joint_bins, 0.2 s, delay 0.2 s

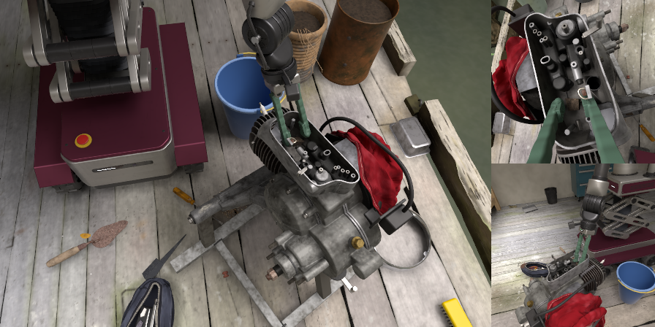R joints -53 67 -8 95 4 -7 32, 479 454 507, 35 25 -90, 31 -94 -14, 28. Torso joints 15. Camera 888 230 1204, -45 12 -88, 20 98 4

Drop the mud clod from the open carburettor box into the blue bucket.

131 131 130 125 126 126 127 76 128
